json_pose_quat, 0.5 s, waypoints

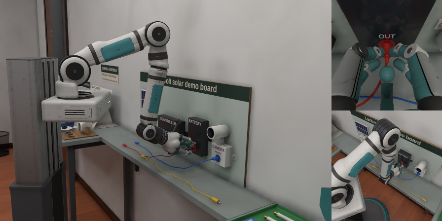R 525 196 99, 75 46 -47, -1 -70 -72, 25, tips 0 -20 146, 19 -6 147, 13 16 145, 13 -17 93, -19 -7 145. Base. Camera 416 -1256 567, 0 98 -19, 100 0 1
{"arm": {"position": [0.525, 0.196, 0.099], "rotation": [0.351, -0.840, 0.167, -0.377], "gripper": 0.025, "thumb": [0.000, -0.020, 0.146], "index": [0.019, -0.006, 0.147], "middle": [0.013, 0.016, 0.145], "ring": [0.013, -0.017, 0.093], "little": [-0.019, -0.007, 0.145]}, "base": [0.000, 0.000, 0.000]}

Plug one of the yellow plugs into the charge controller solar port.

{"arm": {"position": [0.519, 0.192, 0.104], "rotation": [0.351, -0.842, 0.164, -0.375], "gripper": 0.024, "index": [0.019, -0.007, 0.147], "middle": [0.011, 0.015, 0.146], "little": [-0.018, -0.006, 0.146]}, "base": [0.000, 0.001, 0.000]}
